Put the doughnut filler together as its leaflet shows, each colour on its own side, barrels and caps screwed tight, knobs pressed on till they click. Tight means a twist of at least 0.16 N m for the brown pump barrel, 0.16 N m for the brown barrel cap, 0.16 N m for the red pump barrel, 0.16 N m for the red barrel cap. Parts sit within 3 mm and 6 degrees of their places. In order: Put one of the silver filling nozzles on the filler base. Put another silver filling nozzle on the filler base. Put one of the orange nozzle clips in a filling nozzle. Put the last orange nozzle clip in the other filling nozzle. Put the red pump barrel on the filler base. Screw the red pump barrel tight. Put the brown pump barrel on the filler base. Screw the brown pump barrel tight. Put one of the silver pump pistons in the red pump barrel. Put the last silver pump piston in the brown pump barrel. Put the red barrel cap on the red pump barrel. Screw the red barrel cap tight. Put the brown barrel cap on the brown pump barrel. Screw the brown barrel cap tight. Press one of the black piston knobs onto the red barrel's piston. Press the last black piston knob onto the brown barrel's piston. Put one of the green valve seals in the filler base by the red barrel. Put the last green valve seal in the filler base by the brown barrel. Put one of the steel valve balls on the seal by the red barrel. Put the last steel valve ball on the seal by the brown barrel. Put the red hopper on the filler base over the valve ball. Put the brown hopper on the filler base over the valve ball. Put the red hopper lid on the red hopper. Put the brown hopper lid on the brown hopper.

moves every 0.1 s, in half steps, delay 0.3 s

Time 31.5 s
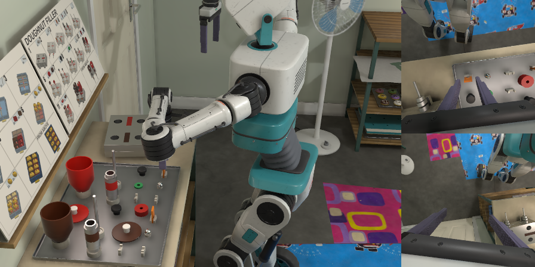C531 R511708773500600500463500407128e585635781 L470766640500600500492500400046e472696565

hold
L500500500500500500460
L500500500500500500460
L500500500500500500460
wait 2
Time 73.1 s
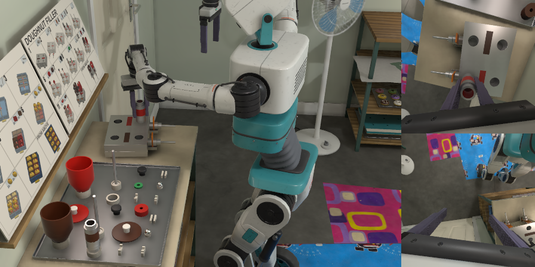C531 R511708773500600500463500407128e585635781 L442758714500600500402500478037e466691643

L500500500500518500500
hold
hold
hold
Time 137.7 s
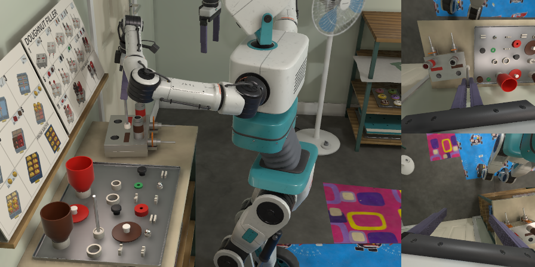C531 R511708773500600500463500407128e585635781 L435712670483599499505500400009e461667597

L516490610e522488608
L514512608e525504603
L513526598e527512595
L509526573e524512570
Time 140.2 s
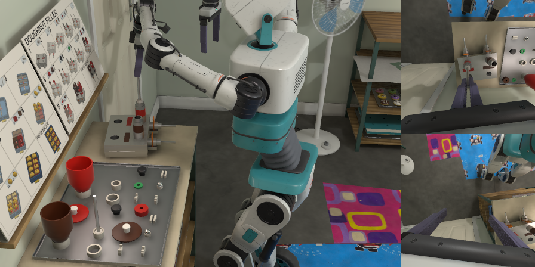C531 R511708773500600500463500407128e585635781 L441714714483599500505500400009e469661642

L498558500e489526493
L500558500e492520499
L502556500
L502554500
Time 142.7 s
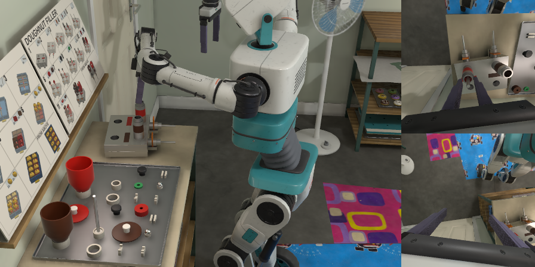C531 R511708773500600500463500407128e585635781 L441741714483599499504500400034e465674640

L498452456500500502500
L493472425500500504500e479474424
L491492397500500504500e475482397
L492500387500500504500
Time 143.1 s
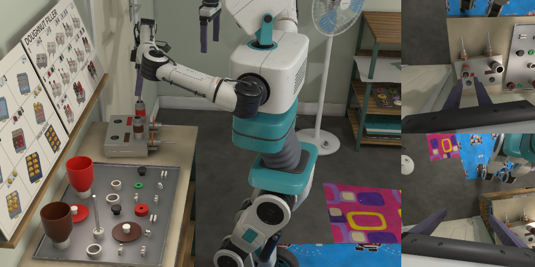C531 R511708773500600500463500407128e585635781 L441730711483599500504500400034e465670638

L495502385498500504500
L495502385498500504500
L493502385498498504500
L493502385498498504500e516500389
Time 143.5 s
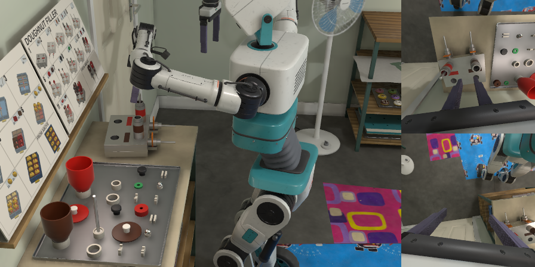C531 R511708773500600500463500407128e585636781 L439728688479598500504501400034e460666617

L493502385498500504500
L495502385498500504500
L494502387498500504500
L492502387498500504500
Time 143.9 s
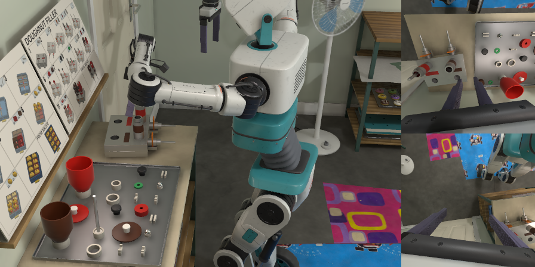C531 R511708773500600500463500407128e585636781 L438728663475597500504501400034e462667592

L493502385500500504500
L493500385500500504500
L492500387498498504500e572520416
L494502389498498504500
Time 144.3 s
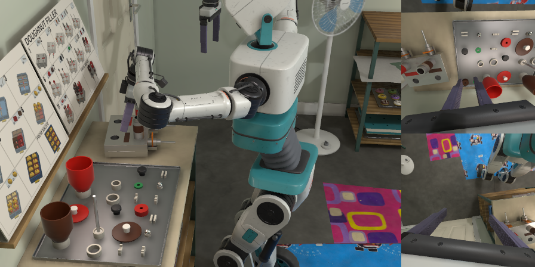C531 R511708773500600500463500407128e585636781 L436728637471596499504501400034e471671568

L494502387498500504500
L492500387497500506500
L492500387
L492500387498498504500
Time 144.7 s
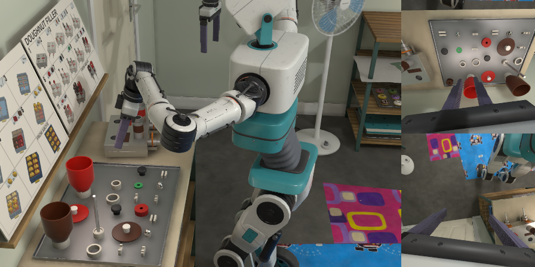C531 R511708773500600500463500407128e585635781 L435729612468595499504501400034e488677548

L492500387499498506500
L492504387499500506500e576532477
L486510390497500506500e560530485
L474534409497500506500
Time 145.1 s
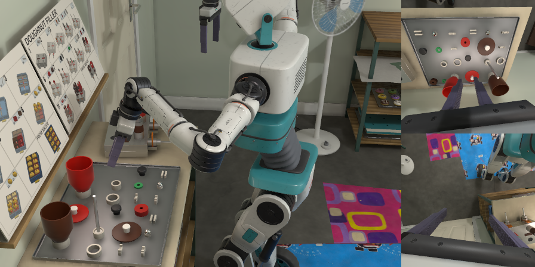C531 R511708773500600500463500407128e585635781 L434729586464593499504501400034e507684537

L464556430497500506500
L465556461
L473544485500498504500
L484524499
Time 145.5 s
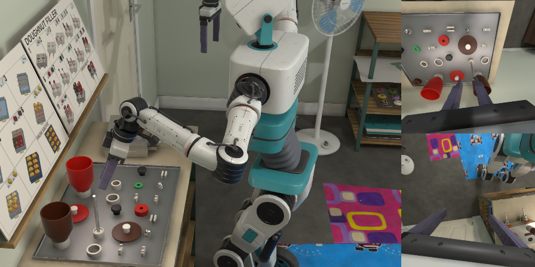C531 R511708773500600500463500407128e585635781 L428736563460592499504500400034e522690533

hold
hold
hold
hold
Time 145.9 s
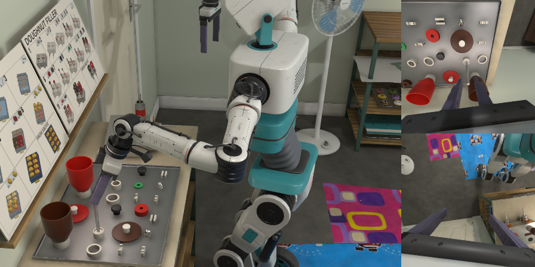C531 R511708773500600500463500407128e585635781 L424742560458591498504500400034e521690533

L496512502
L490522501
L488522499
L492516499
L496508500
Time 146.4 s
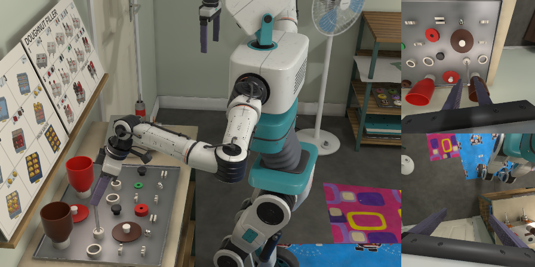C531 R511708773500600500463500407128e585635781 L423744561458591498505500400034e521689533

hold
hold
L500500500500500500466
hold
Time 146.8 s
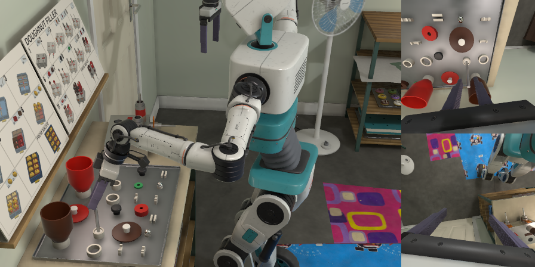C531 R511708773500600500463500407128e585635781 L422746561458591498505500400034e520689533

hold
hold
hold
hold
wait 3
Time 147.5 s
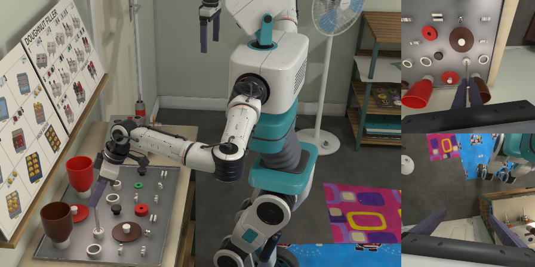C531 R511708773500600500463500407128e585635781 L422746561458591498505500400009e520689533

hold
L500476500
L501452506
L507454537
L511468571
L513476594
L516476606
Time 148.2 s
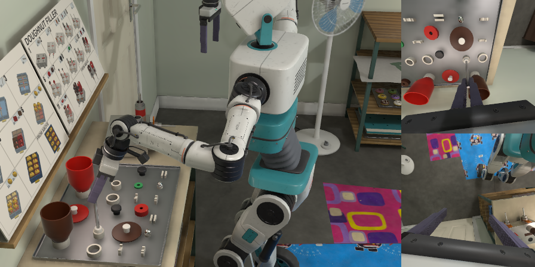C531 R511708773500600500463500407128e585635781 L423740562458591498505500400009e518688533

L516468608
L516462606
L516458606
L516454606e428466542
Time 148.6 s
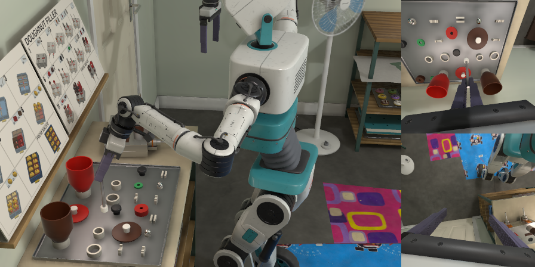C531 R511708773500600500463500407128e585635781 L426734583458591498505500400009e507685536

L516454606e425454551
L517454604
L517456604
L516454606
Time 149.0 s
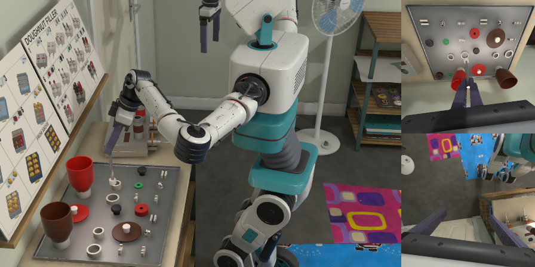C531 R511708773500600500463500407128e585635781 L429724607458591498505500400009e491677546

L516454606
L516456606e450448588
L516464608
L516472610
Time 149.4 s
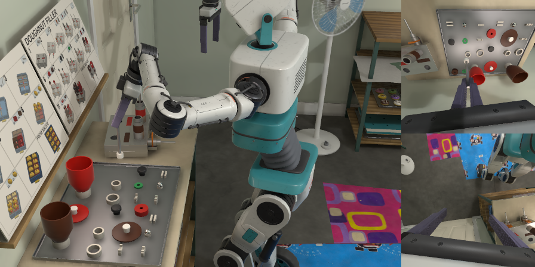C531 R511708773500600500463500407128e585635781 L433715628459591498505500400009e478669558

L518484612
L518492612
L516500610e484480603
L515506602e493484596
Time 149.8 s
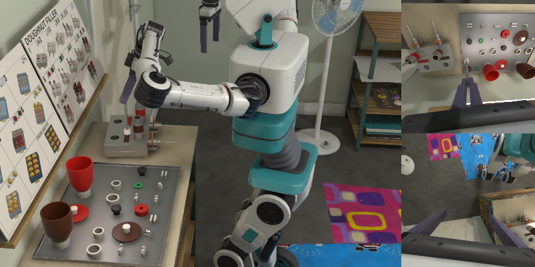C531 R511708773500600500463500407128e585635781 L437707655459591498505500400009e466658586

L513506576e498492570
L508506549e500498544
L502502522
hold
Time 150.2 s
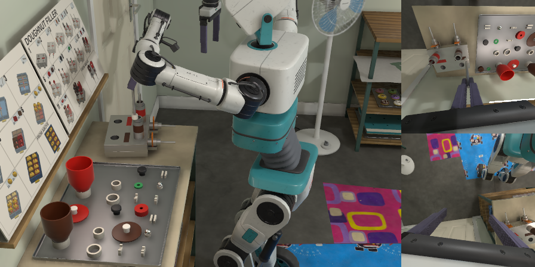C531 R511708773500600500463500407128e585635781 L440707676459591497505499400009e464654604

hold
hold
L500500500
L500504500
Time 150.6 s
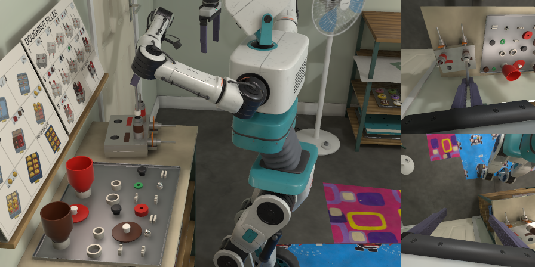C531 R511708773500600500463500407128e585635781 L441708683458591498505500400009e464654610

L500510500
L500512500
L500510500
L500510500
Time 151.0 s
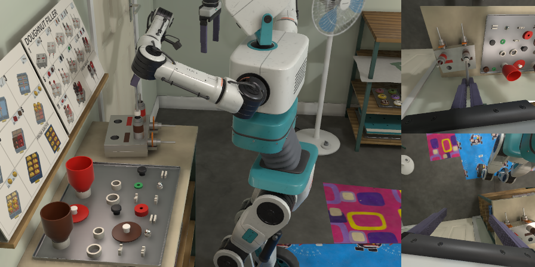C531 R511708773500600500463500407128e585635781 L441708683458591498505500400009e464654610

L500512500
L500512500
L500510500
L500506500
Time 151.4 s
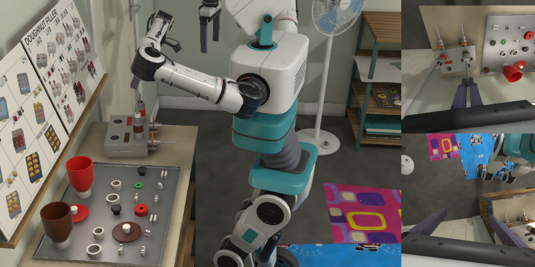C531 R511708773500600500463500407128e585635781 L441711683458591498505500400009e463656610

hold
hold
L502522500
L502546500
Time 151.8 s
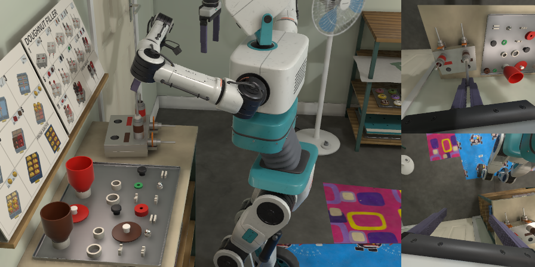C531 R511708773500600500463500407128e585635781 L441713683458591498505500400009e463657609

L500556500
L500556500
L500558500e494520503
L500558500
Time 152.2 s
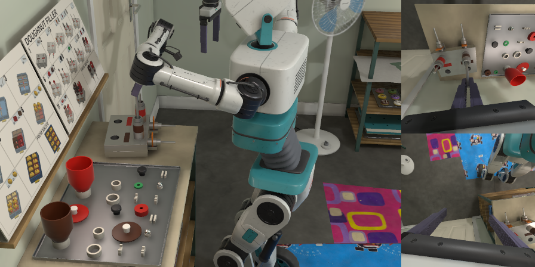C531 R511708773500600500463500407128e585635781 L441720683458591498505500400009e462659610

L502554500
L502550500
L500536500
L500524500
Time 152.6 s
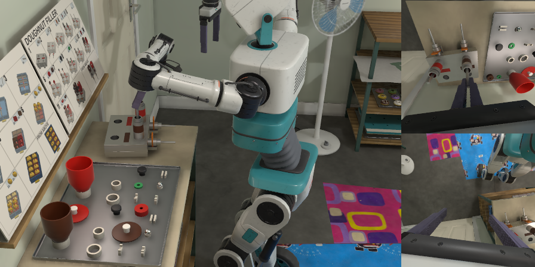C531 R511708773500600500463500407128e585635781 L441734683458591498505500400009e460666610

hold
L502502500
hold
L500500500
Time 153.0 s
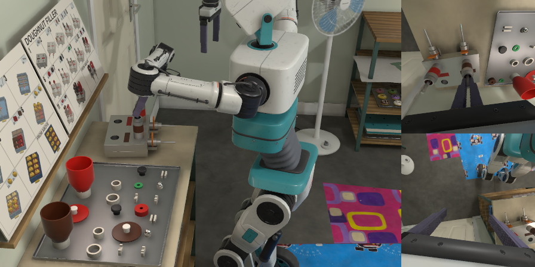C531 R511708773500600500463500407128e585635781 L441740683458591498505500400009e459669610

L500500500500500500525
hold
hold
hold
hold
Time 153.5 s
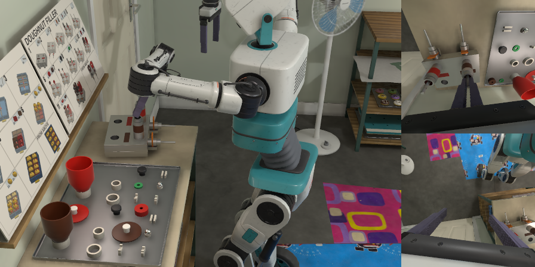C531 R511708773500600500463500407128e585635781 L441740683458591498505500400015e459669610

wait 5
L500470500
L503442494500500498526
L513442467500500496500
L526456436499500492500e510472435
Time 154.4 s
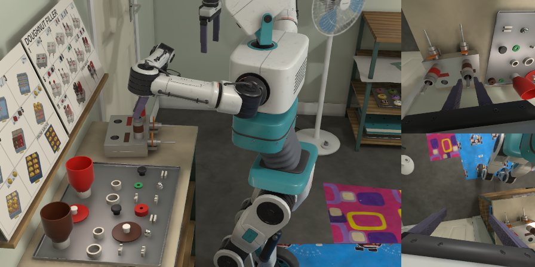C531 R511708773500600500463500407128e585635781 L441739683458591498505500400034e459668610

L533474409499500488500
L536494393499500486500
L531518386499500486500
L522538388499500486500
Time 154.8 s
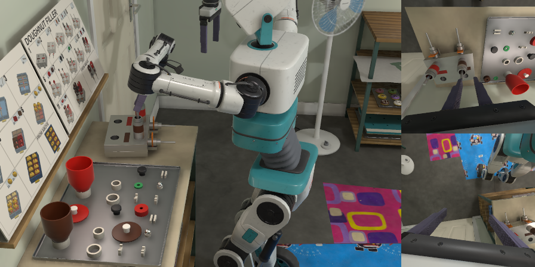C531 R511708773500600500463500407128e585635781 L444728676461592498504500400034e461663602

L516554391499500484500
L512562393499500484500
L510564396499498486500
L509562398499498486500
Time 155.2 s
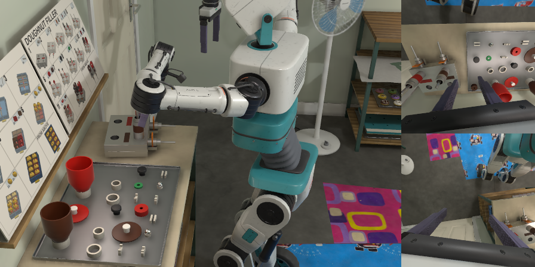C531 R511708773500600500463500407128e585635781 L451731652470595499504501400060e466668577

L507562398499500486500
L508562396499500488500
L508562396499500488500
L509562398499500486500
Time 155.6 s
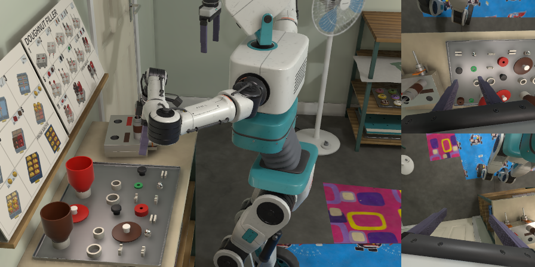C531 R511708773500600500463500407128e585635781 L453745628481598500504501400060e480679555

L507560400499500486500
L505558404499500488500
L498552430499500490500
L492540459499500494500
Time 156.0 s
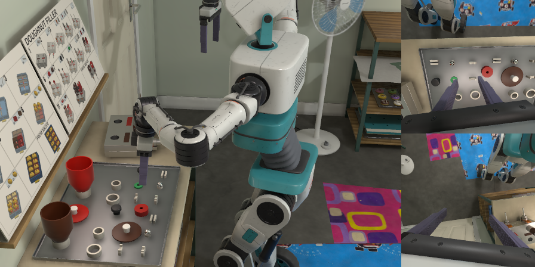C531 R511708773500600500463500407128e585635781 L455759605492600500504501400060e498685540

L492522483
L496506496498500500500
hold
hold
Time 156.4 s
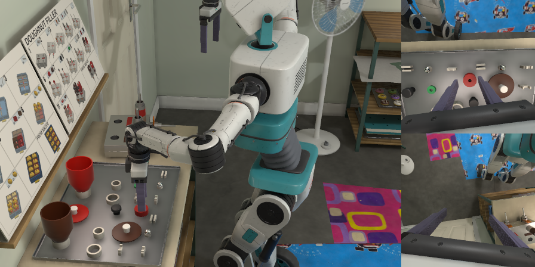C531 R511708773500600500463500407128e585635781 L455771589500600501504501400060e506686537

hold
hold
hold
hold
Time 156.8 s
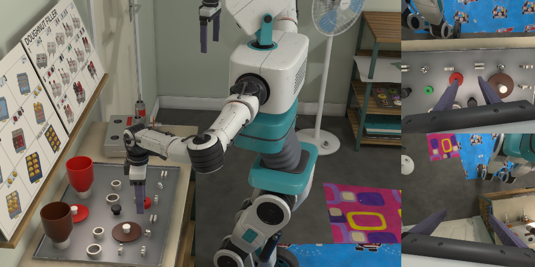C531 R511708773500600500463500407128e585635781 L454771589500600500504500400060e506686537

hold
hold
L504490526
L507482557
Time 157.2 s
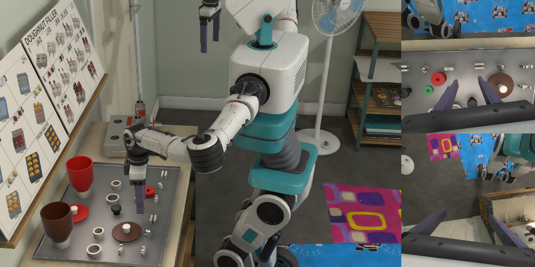C531 R511708773500600500463500407128e585635781 L454771589500600500504500400060e506686537

L511490579
Re502500500 L514502588e436494536
L511512571
L504512545
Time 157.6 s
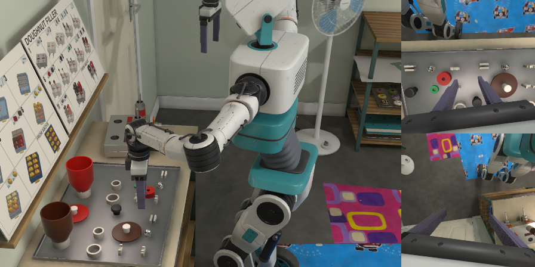C531 R511708773500600500463500407128e585635781 L455769597500600500504500400060e499686540

L506510521
L501504506
hold
hold
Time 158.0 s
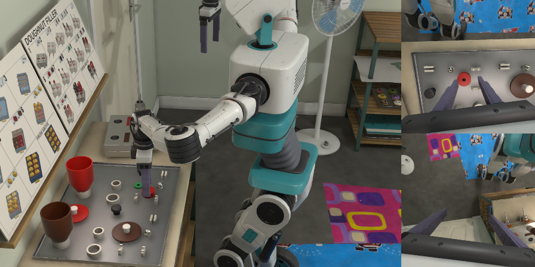C531 R511708773500600500463500407128e585635781 L457771611500600499504499400060e490685546

L502514504
L501526508
L499528508
L501522506
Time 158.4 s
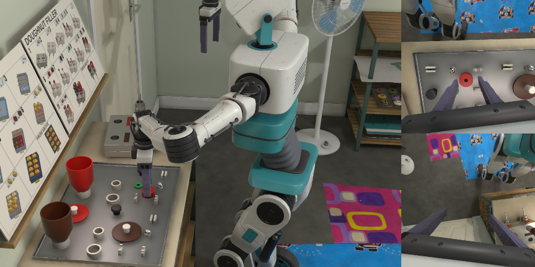C531 R511708773500600500463500407128e585635781 L458772611500600500504500400060e490685546

L502512502
hold
L500500500
L500500502500500500460
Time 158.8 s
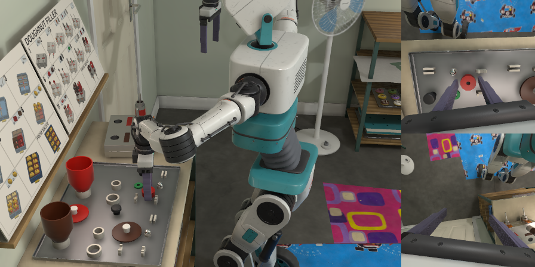C531 R511708773500600500463500407128e585635781 L458777613500600500504500400060e487686548

L500500500500500500460
L500500500500500500460
hold
L500498500500500500460
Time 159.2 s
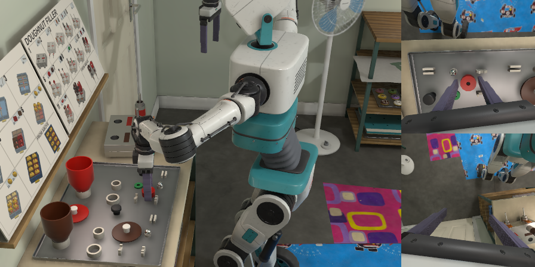C531 R511708773500600500463500407128e585635781 L458778613500600500504500400060e487686548

L500498500500500500490
L500500500500500500490
L500500500500500500490
hold
